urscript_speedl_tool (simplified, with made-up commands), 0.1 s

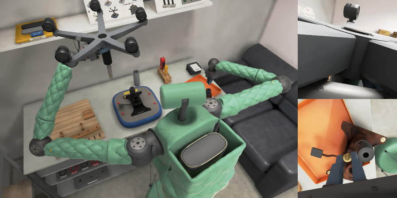R 495 1262 1338, 0 100 0, 40 0 -91, 16. L -234 615 959, 87 -6 49, 49 0 -87, 49. Base. Camera 2251, -2 74 67, 100 3 0

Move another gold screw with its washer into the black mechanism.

right: speedl(in_tool([-0.282, -0.045, 0.001, 0.00, 0.02, -0.55]), a=5)
right: rq_move(222)
left: speedl(in_tool([-0.002, -0.007, 0.000, 0.00, 0.00, 0.00]), a=5)
left: rq_move(163)
set_base([0.000, 0.000, 0.00])
